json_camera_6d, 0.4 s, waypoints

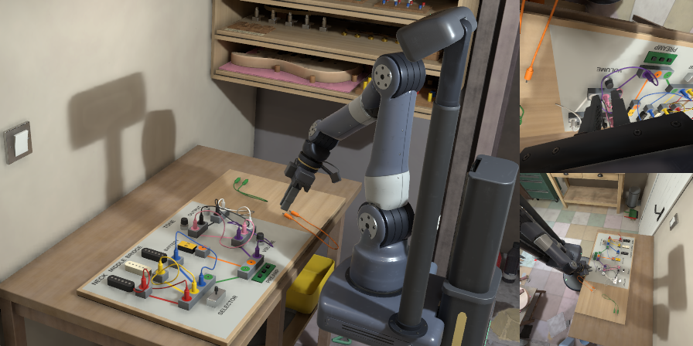R 70 86 1925, -46 84 28, 5 34 -94, 17. Base. Camera 1035, 5 -90 -43
{"arm": {"position": [0.070, 0.086, 1.925], "rotation": [0.887, 0.419, 0.196, 0.046, 0.341, -0.939], "gripper": 0.017}, "base": [0.000, 0.000, 0.000]}

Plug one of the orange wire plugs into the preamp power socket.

{"arm": {"position": [0.099, 0.066, 1.970], "rotation": [0.687, 0.726, -0.031, -0.363, 0.306, -0.880], "gripper": 0.017}, "base": [0.000, 0.000, 0.000]}
